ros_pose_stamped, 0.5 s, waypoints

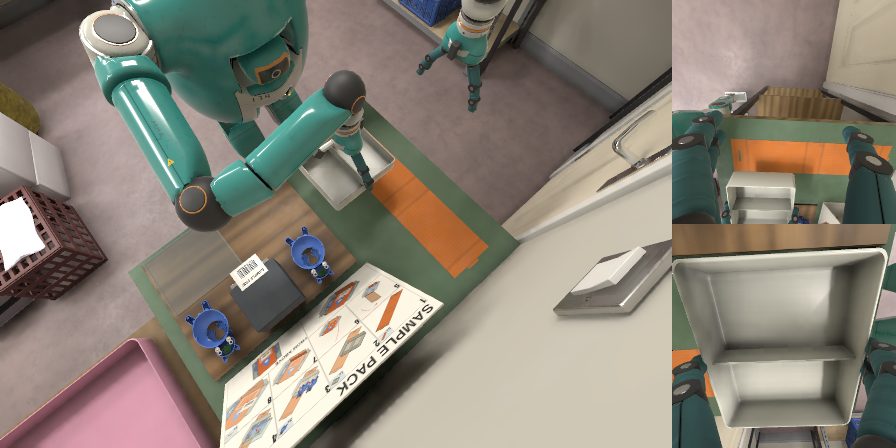R 403 7 92, 0 0 -100, -100 0 0, 126, tips 0 -86 138, 12 85 139, -12 85 139. L 446 281 176, 0 0 -100, 100 0 0, 126, tips 0 75 145, 12 -74 147, -12 -74 147. Base. Camera 690 -235 759, -26 18 -95, 65 76 -4
right_pose: {position: {x: 0.4028, y: 0.0067, z: 0.0924}, orientation: {x: 0.707, y: -0.707, z: 0.000, w: 0.003}}
right_gripper: {position: 0.1261}
right_thumb: {thumb_x: 0.0000, thumb_y: -0.0863, thumb_z: 0.1378}
right_index: {index_x: 0.0115, index_y: 0.0853, index_z: 0.1392}
right_middle: {middle_x: -0.0115, middle_y: 0.0852, middle_z: 0.1393}
left_pose: {position: {x: 0.4456, y: 0.2813, z: 0.1761}, orientation: {x: -0.708, y: -0.707, z: -0.003, w: 0.001}}
left_gripper: {position: 0.1261}
left_thumb: {thumb_x: 0.0000, thumb_y: 0.0751, thumb_z: 0.1454}
left_index: {index_x: 0.0115, index_y: -0.0741, index_z: 0.1465}
left_middle: {middle_x: -0.0115, middle_y: -0.0741, middle_z: 0.1465}
base: {forward: 0.0000, left: 0.0000, turn_left: 0.000}

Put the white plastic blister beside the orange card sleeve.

right_pose: {position: {x: 0.4271, y: 0.0857, z: 0.0573}, orientation: {x: 0.707, y: -0.707, z: -0.001, w: 0.000}}
right_thumb: {thumb_x: 0.0000, thumb_y: -0.0734, thumb_z: 0.1437}
right_index: {index_x: 0.0115, index_y: 0.0748, index_z: 0.1441}
right_middle: {middle_x: -0.0115, middle_y: 0.0746, middle_z: 0.1442}
left_pose: {position: {x: 0.4453, y: 0.2812, z: 0.1760}, orientation: {x: -0.708, y: -0.707, z: -0.003, w: 0.000}}
